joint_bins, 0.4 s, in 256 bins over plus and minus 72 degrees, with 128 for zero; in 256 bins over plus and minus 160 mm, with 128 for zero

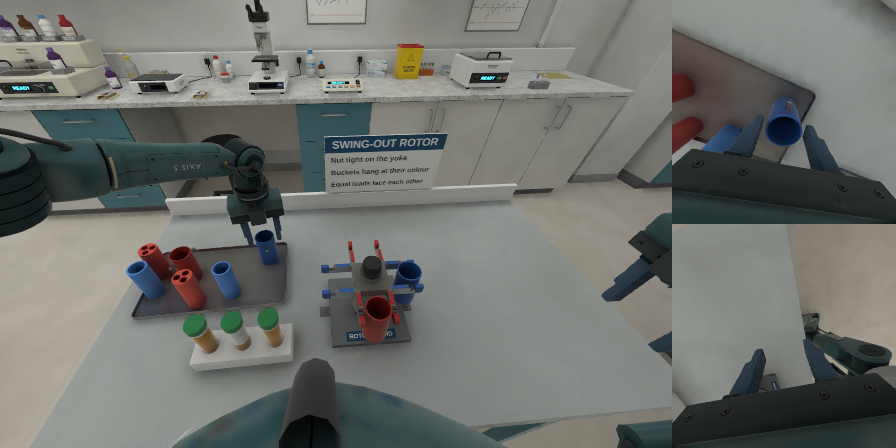R joints 102 104 -81 138 -76 106 -55, 240 -384 233, 0 0 -100, -100 -1 0, 53. L joints 96 22 -114 70 -77 72 -122, 560 137 87, 0 0 -100, 23 -97 0, 56. Torso joints 448. Base. Camera 113 -6 522, 74 -5 -67, -7 -100 0

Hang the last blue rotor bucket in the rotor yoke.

128 128 128 128 128 128 128 124 128 128 128 128 128 128 128 90 128 128 128 128
